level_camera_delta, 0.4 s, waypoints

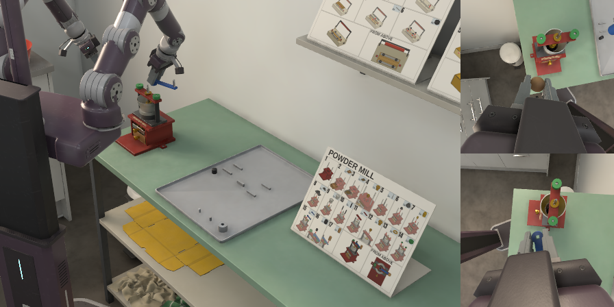R -275 1121 2351, -38 88 28, 58 -1 81, 23. L -482 1115 2454, 44 88 16, 33 0 -94, 27. Base. Camera 2276, 0 52 85, 100 0 0

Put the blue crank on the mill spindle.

R482512555545513471478 L499500501500500500473 B500500500
